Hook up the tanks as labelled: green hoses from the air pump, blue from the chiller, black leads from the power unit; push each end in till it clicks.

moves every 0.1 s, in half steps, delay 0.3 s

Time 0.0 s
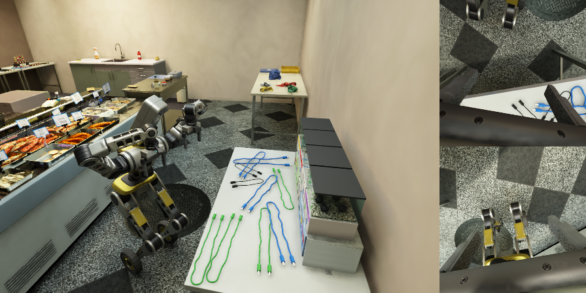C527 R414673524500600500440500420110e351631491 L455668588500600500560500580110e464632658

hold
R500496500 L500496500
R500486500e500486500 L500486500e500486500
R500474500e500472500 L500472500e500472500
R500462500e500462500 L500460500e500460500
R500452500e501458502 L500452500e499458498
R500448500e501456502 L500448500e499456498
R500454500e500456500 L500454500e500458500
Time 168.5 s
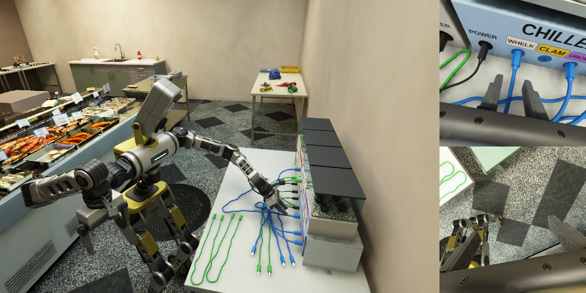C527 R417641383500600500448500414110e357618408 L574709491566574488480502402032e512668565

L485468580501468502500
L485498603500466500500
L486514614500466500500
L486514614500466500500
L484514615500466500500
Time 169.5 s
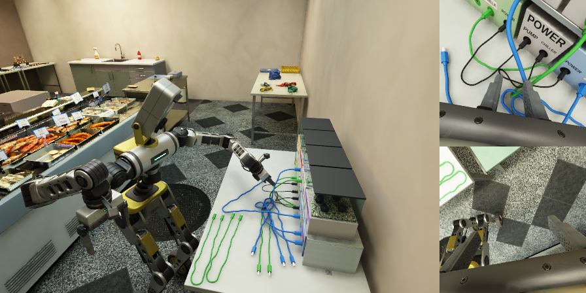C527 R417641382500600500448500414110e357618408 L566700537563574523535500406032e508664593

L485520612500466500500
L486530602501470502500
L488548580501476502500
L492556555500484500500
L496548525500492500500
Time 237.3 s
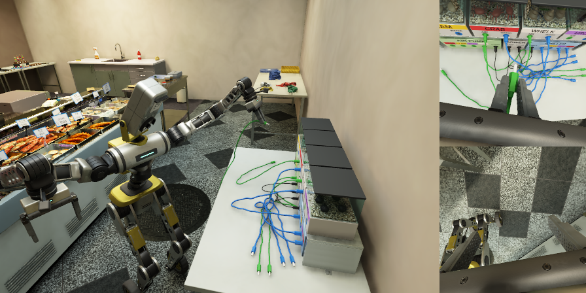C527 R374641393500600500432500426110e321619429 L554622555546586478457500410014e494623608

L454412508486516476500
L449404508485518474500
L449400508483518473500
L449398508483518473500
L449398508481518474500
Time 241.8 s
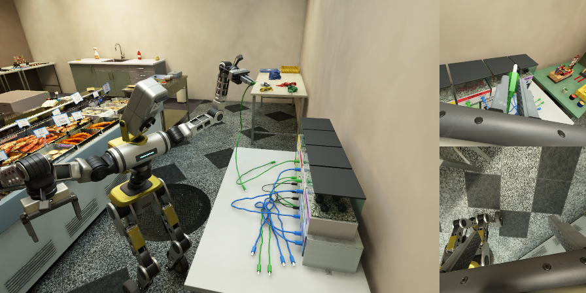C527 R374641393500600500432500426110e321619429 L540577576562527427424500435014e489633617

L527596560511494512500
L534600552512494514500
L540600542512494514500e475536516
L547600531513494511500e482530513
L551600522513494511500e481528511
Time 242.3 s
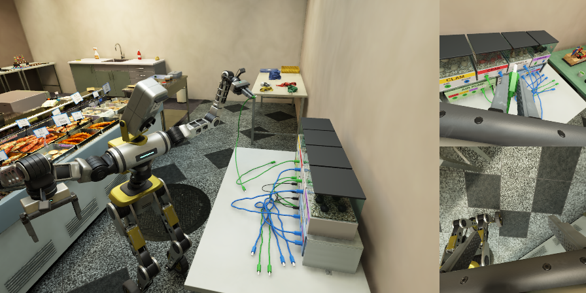C527 R374641393500600500432500426110e321619429 L545604597562544435428499431014e481647627

L552598514510494510500e483522510
L552592507507494508500
L543570503505496504500
L530546499
L515522498
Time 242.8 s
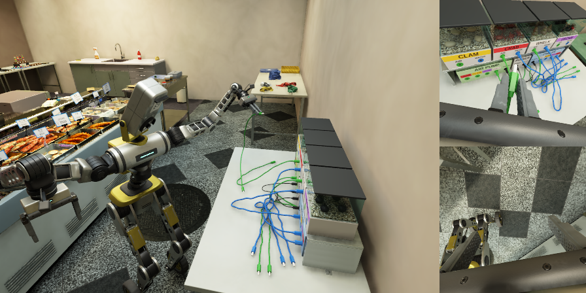C527 R374641393500600500432500426110e321619429 L558631603560556443431500427014e476654630

hold
L500500500
hold
hold
L500500500
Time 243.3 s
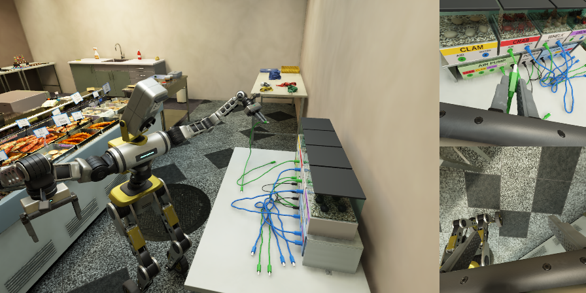C527 R374641393500600500432500426110e321619429 L564640603560558445432500427014e475654630

hold
hold
B502500502
B510500507
B524500515
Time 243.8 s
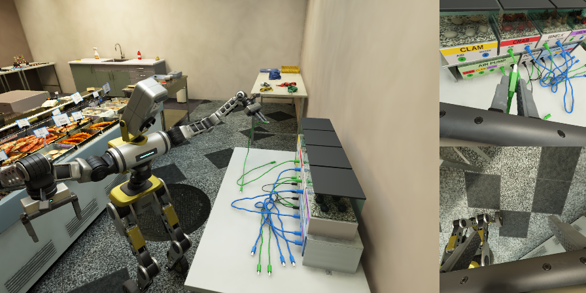C527 R374641393500600500432500426110e321619429 L564640603560558445432500427014e475654630

B539500524
L503502498501500502500 B550501531
R503502498 B557502535
R503500501 B561502537
B560502537
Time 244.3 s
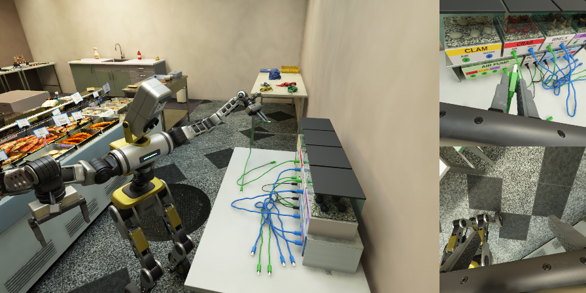C527 R386641386500600500435500424110e332619421 L567640604562558447435500424014e478654628

R502500499 B555502535
B546502529
B535501522
B521500513
R494500501 L497498499
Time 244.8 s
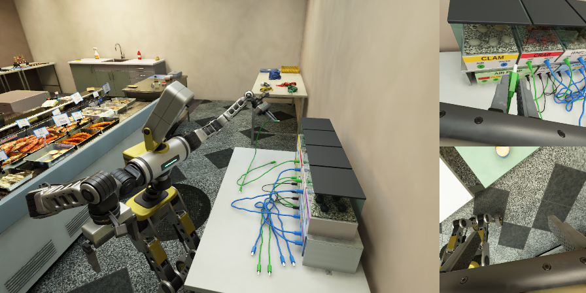C527 R431642368500600500446500416110e372618395 L581640608568558456446500416014e490654620

hold
hold
hold
hold
hold
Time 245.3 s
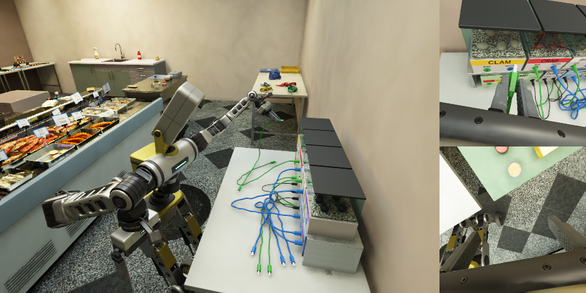C527 R446641363500600500450500413110e386619387 L585640610570558459450500414014e494654617

L507510492
L518524483501498502500
L528548473502494503500
L535570464503492505500
L533590465504490507500
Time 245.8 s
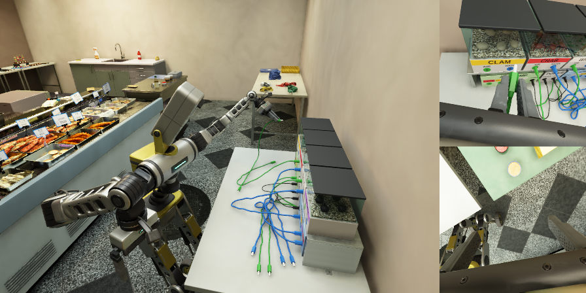C527 R445641363500600500450500414110e386619388 L586641609570558459449500414014e493654618

L527602471504486507500e484512504
L519608480502486508500e483518503
L512612489502486508500e483516503
L507612496503486510500
L503614501503486510500
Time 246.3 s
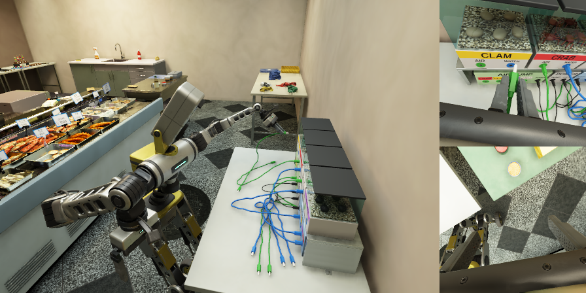C527 R445641363500600500450500414110e386619388 L594660601570563467457500410014e490656619

L503612505503486510500
L507612508503486510500e508498498
L514610508503486510500e524494493
L524606505502488508500e544476489
L532588500503492505500e559464483
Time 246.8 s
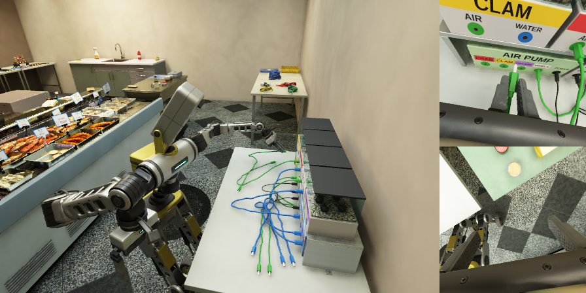C527 R445641363500600500450500414110e386619388 L596691600568570477469499405014e487657619

L539564496502496503500e569462475
L539538496
L532520496
L517508497
hold
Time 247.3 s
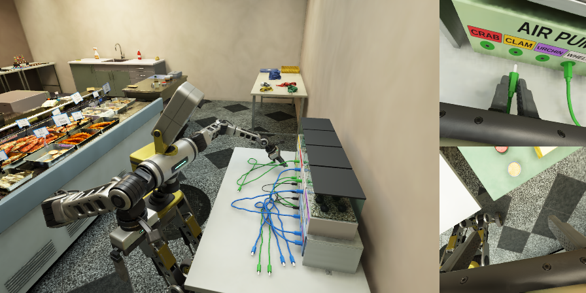C527 R446641363500600500450500414110e386619388 L603716600565574485478500403014e499651615

hold
hold
L506500499
L512500498
L518500495501500502500
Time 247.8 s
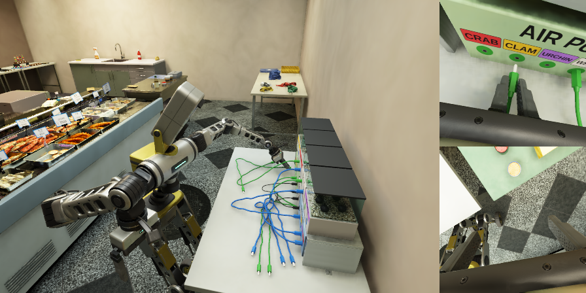C527 R445641363500600500450500414110e386619388 L607719600565574485478500403014e505649612

L522500494
L525500495499500498500
L527500494500500496500e522502483
Re500502500 L528498493499500494500e519508485
L533500493499498494500
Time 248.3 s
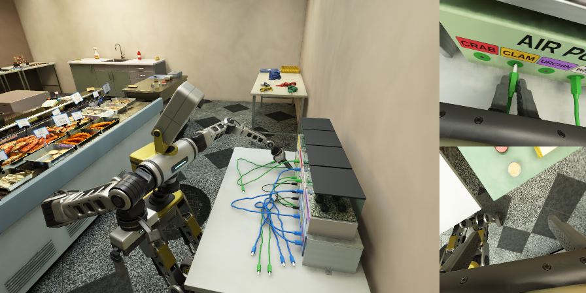C527 R445641363500600500450500414110e386619388 L611719599565575485478500403014e510647609

L535498492498498492500
L541498491
L534498490
R505500502
L524500493501498493500
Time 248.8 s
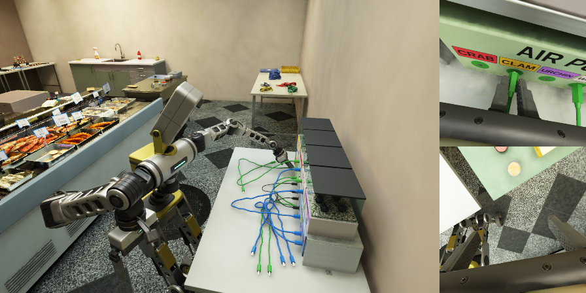C527 R445641363500600500450500413110e386619387 L614719598566574484478499403014e514648606

L516500496502498495500
L505500497502498499500
L497498499
R504500500 L497500499500500500500
hold
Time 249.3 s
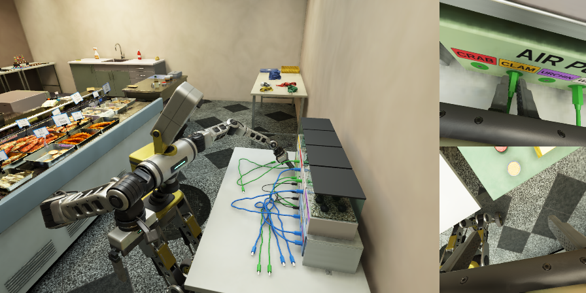C527 R445642363500600500450500414110e386619388 L614719598565574485478500403014e514648606

hold
L497500499500500500518
hold
hold
hold
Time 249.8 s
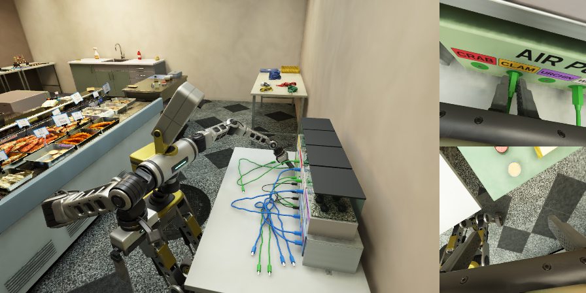C527 R446641363500600500450500414110e386619388 L614719598565574486478500402014e513648607

L497498499
L488494502
L476488507
L461472513499494503500
L456452516498486501500
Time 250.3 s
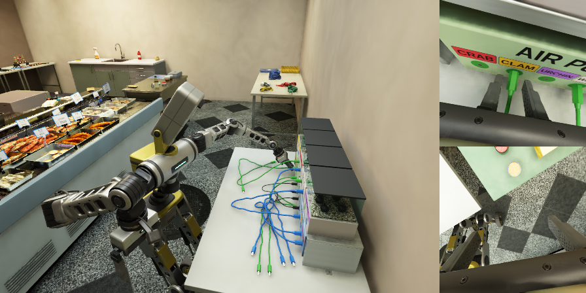C527 R446641363500600500450500414110e386619388 L614719598565574486478500402032e512648607

L475436528500476500500
L498434540502470499500
L497452557500466500500
L484474569500464500500
L462494572500464500500
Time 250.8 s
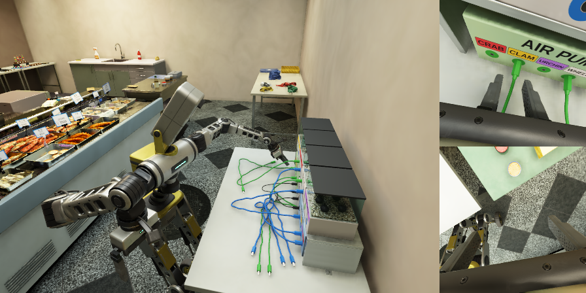C527 R445641363500600500450500414110e386619388 L605709602566575492488500401032e500649615

L448510562500464500500
L435520552500464500500
L432522546501466497500e443512516
L433528540502468499500e450516512
L440532532500474500500
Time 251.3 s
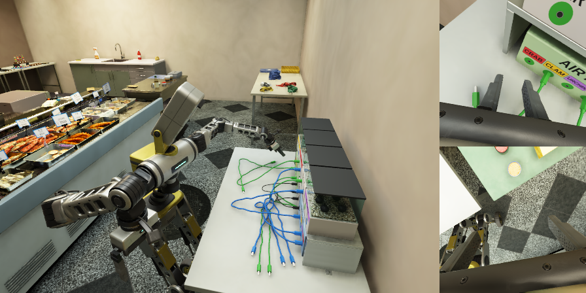C527 R446641363500600500450500414110e386619388 L599703619565575513520500402032e492650618

L461530520498484501500
L478528510
L493516504500498500500
L498506501
hold
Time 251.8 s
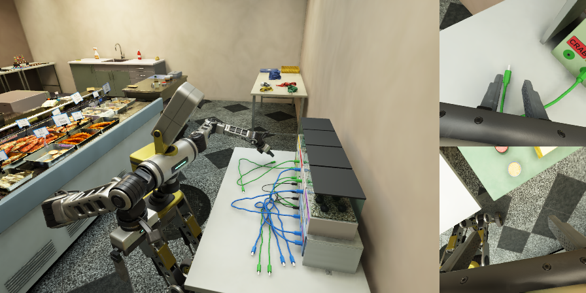C527 R445641363500600500450500414110e386619388 L583711629560574530544500410032e480652621

hold
hold
hold
L503500501
hold
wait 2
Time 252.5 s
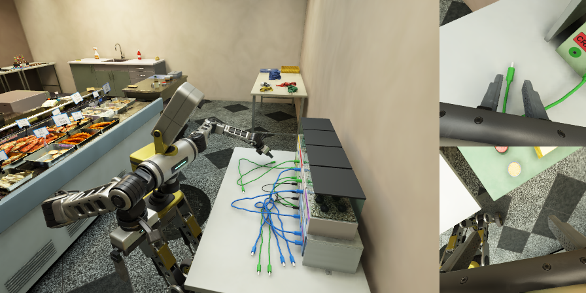C527 R446641363500600500450500414110e386619388 L582712629560574530545500411032e481652621

L505506504500500500497
L514514508
L524530514
L530544517500502500500
L524550514
L517548509
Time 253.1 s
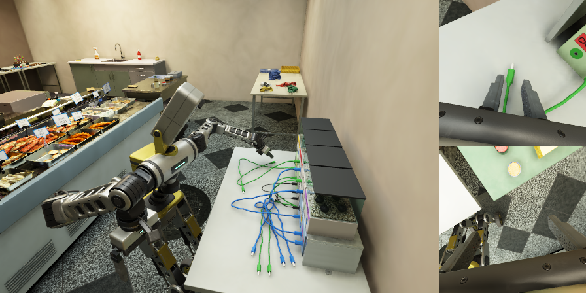C527 R446641363500600500450500414110e386619388 L584714630560574530545500411029e482652621

L507538505
L504526503
L500512500
hold
hold
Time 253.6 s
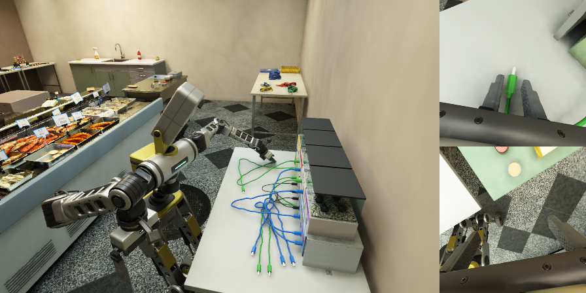C527 R446641363500600500450500414110e386619388 L590726633560574529544500410029e493651618

L498500501500500500471
hold
hold
hold
hold
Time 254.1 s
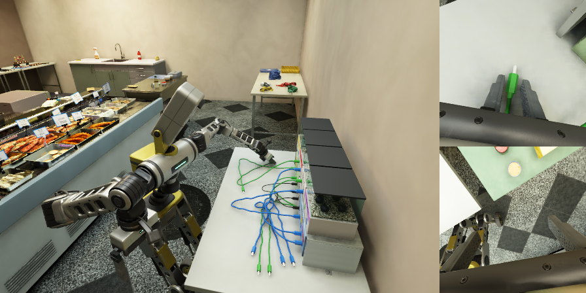C527 R446642363500600500450500414110e386619388 L589727633560574530544500410014e493651618

hold
L502488499
L501472497500502500500
L500454496500512500500
L502442492500524500500
L505440484500532500500
L508446473500534500500
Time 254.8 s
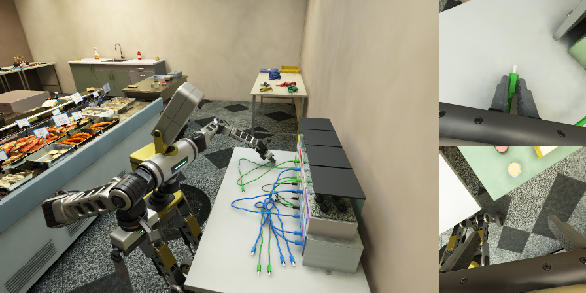C527 R446642363500600500450500414110e386619388 L590723633561574529543500410014e492651618

L516458463500536500500
L526474456500536500500
L533494454500536500500
L541512454500538500500
L546526463500538500500
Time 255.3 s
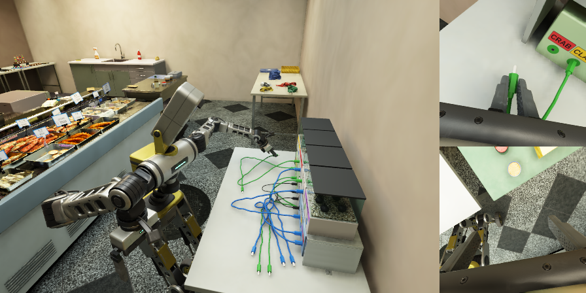C527 R446641363500600500450500414110e386619388 L592710626566574509515500401014e486650620

L548532471500534500500
L549530477502526499500
L547526482502516499500
L539520487
L528514493
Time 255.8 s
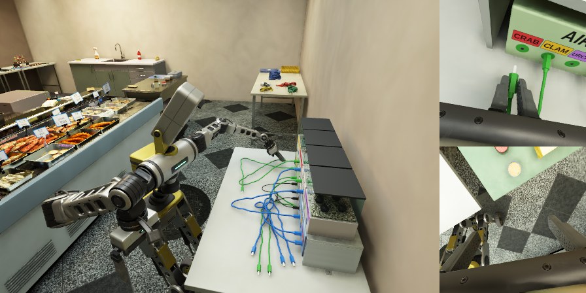C527 R446641363500600500450500414110e386619388 L603715616566574488483499402014e498650616

L516506496
hold
hold
hold
hold
